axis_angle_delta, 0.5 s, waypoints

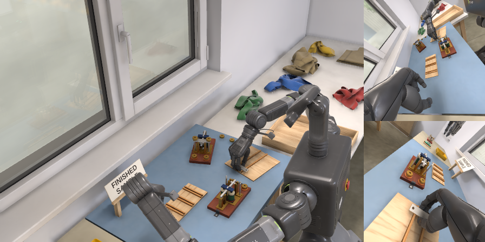R 366 -155 22, 1 2 -100, 33 94 2, 15, tips 15 29 125, 24 59 125, 7 59 125, -10 41 58, -21 40 53. L 449 379 192, 0 -1 -100, -26 97 -1, 17, tips 15 -24 124, 15 -69 126, 7 -43 74, -10 -40 66, -21 -40 59. Base. Camera -118 1156 1167, 43 -72 -54, -87 -49 -4

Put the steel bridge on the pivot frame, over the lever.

right position: -0.5 2.7 4.7; rotation: 0.17 0.01 0.98 2.3; gripper: 0.1; thumb: 0.2 1.6 -0.4; index: -0.1 -0.7 -0.2; middle: -0.1 -0.5 -0.2; ring: -0.1 0.2 -0.2; little: 0.0 0.2 -0.2
left position: 0.0 0.0 0.0; gripper: 1.7; thumb: 0.0 0.0 0.0; index: 0.0 0.0 0.0; middle: 0.0 0.0 -0.1; ring: 0.0 0.0 0.0; little: 0.0 0.0 0.0
base: 0.0 0.0 0.0
